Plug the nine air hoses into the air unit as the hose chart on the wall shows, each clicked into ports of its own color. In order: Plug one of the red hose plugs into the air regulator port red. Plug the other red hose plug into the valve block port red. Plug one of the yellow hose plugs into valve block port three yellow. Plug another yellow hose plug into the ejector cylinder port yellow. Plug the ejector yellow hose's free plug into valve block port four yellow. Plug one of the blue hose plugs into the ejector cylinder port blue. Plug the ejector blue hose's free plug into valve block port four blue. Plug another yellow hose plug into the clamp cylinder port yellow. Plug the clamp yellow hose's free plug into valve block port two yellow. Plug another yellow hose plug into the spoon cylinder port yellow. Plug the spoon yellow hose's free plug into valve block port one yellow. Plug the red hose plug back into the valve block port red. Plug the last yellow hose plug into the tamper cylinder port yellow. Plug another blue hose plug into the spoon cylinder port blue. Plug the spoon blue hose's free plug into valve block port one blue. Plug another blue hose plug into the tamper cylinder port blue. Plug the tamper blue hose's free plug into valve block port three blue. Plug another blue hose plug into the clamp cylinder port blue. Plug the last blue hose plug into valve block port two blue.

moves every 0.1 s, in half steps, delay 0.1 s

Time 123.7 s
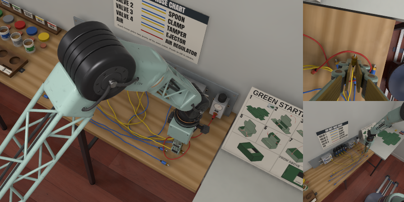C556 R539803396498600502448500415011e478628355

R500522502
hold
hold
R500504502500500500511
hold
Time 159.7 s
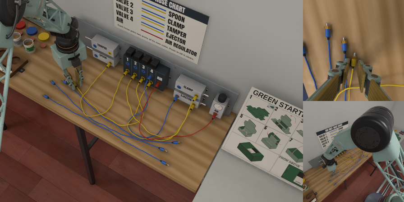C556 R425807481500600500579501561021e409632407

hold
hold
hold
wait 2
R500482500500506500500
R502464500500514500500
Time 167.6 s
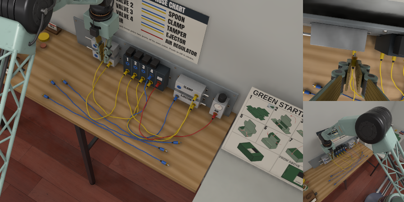C556 R458782501500600499586500449011e425636406

hold
R501500504
R505500511
R504500513
R505502511
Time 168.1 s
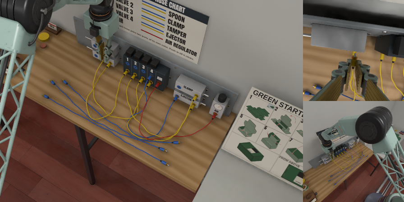C556 R459782502500600500586500449011e425637407

R507500511
R509500511
R508500513
R508500515
R510500517
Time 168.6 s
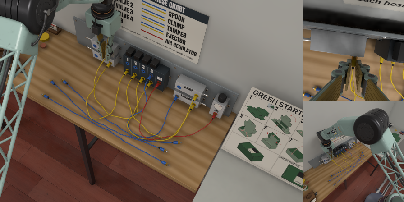C556 R460782504499600499586500449011e426639409

R510500517
hold
hold
R501500504
R500500500
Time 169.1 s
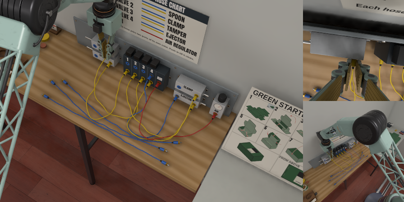C556 R460782505499600498586500449011e426640410

R498500498
R498500498
hold
hold
R498500498500500500500
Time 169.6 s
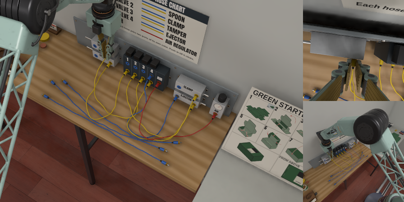C556 R460782505500600500586500449011e426639409

R500500500500500500511
hold
hold
hold
hold
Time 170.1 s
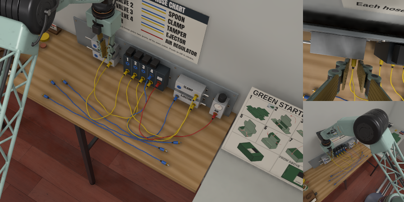C556 R460782505500600500586500449022e426639409

hold
R493482489
R481468475500496500500
R457464460500476500500
R436480453500458500500
R419498459498446500500
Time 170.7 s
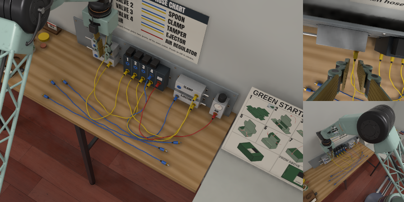C556 R454777499500600501591500459022e420630402

R410510467498444500500
R408528477498442502500
R410538476498442502500
R414544478498442502500
R414546478498442502500
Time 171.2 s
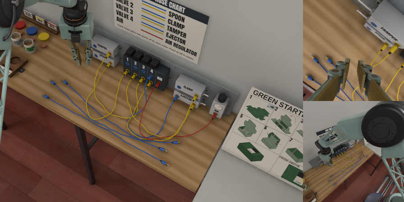C556 R431783491501600501599499510022e408626400

R414546478498442502500
R414544478500444502500
R416544478500444502500
R420542477500446502500
R434536483500458502500
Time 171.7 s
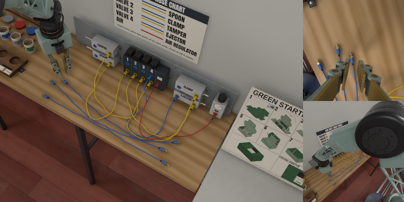C556 R409795485501600500581499559022e397626403

R451524487499472504500
R475512493
R492504497
R500500500500500502500
hold
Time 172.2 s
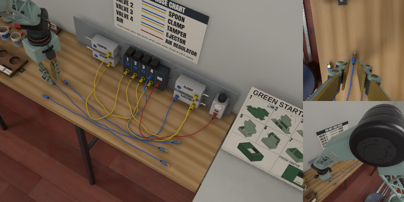C556 R400800483500600500569500572022e394627404

hold
hold
hold
R500520502
R502536502
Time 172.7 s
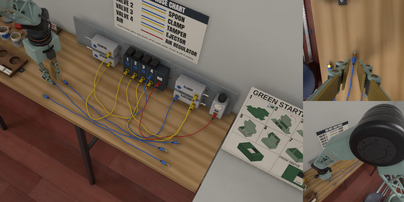C556 R400801483500600500569500573022e394628405

R502542502
R500528500
R500514500
R500506500
hold
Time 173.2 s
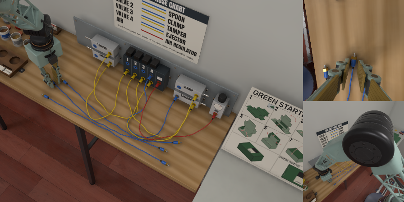C556 R400807483500600500569500573022e394631409

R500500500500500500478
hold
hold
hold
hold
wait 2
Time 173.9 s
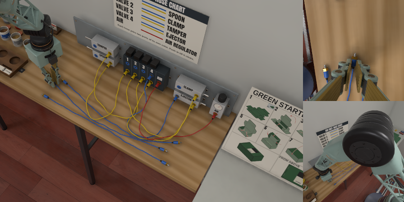C556 R400807483500600500569500573011e394631409

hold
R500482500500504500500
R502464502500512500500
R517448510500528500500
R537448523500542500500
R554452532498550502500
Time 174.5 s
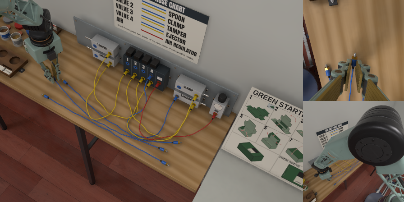C556 R404798485500600501581500558012e396628404

R562460537498552500500
R567466539498552500500
R567466539500552498500
R567466539500552498500
R565466539502552498500
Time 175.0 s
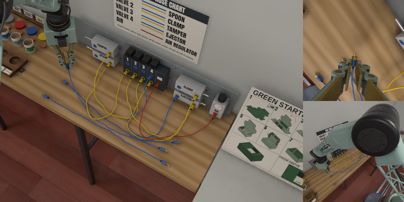C556 R421788495499600499599501514011e405630405

R567472539502552498500
R565480541500552498500
R557512540500552498500
R545546536500552498500
R530568530503548496500
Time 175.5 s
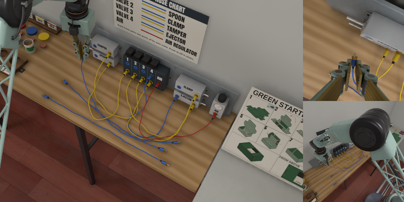C556 R436787506498600498594501466011e414638412

R519568525503540496500
R511552522505524497500
R511532522
R506512513
hold
